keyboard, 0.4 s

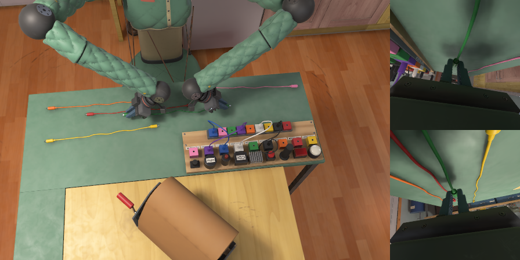R -252 1413 769, -68 73 -8, 10 -2 -99, 13. L 163 1413 816, 68 73 7, -12 2 99, 13. Base. Camera 1451, 2 90 44, 100 -2 0

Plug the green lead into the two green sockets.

R> d54 r60 w1 k5 e6 l9 x13 L> d13 r60 s7 k8 q7 j7 x12
